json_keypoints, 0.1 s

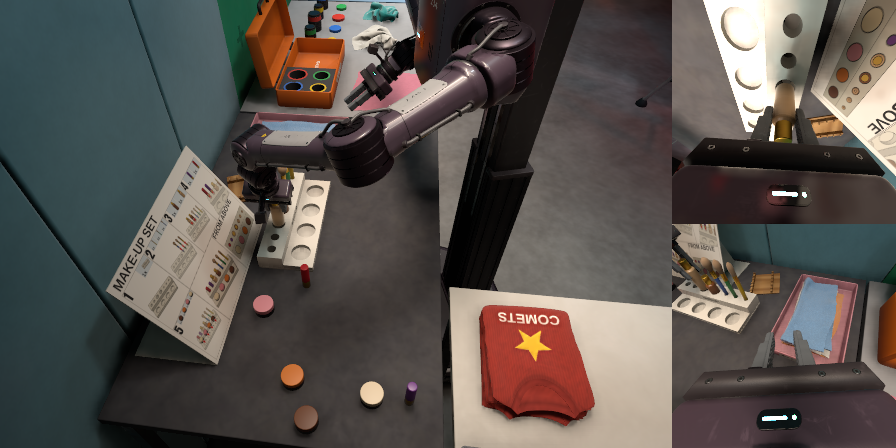R 258 -269 169, 81 14 -57, 17 -99 -1, 26. L 505 66 109, -10 -36 -93, 97 -26 0, 31. Base. Camera 442 918 963, -7 -67 -74, -99 14 -3
{"right": {"points": [161.0, -286.2, 237.7, 254.2, -246.3, 169.5, 262.0, -292.1, 169.1]}, "left": {"points": [516.1, 108.6, 220.6, 529.1, 59.0, 109.2, 480.0, 72.3, 109.1]}, "base": [0.0, 0.0, 0.000]}

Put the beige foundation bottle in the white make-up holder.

{"right": {"points": [160.7, -285.8, 237.9, 253.9, -246.0, 169.6, 261.7, -291.8, 169.4]}, "left": {"points": [515.7, 109.7, 218.8, 527.1, 60.3, 107.5, 481.3, 72.7, 107.4]}, "base": [-0.1, 0.1, 0.000]}
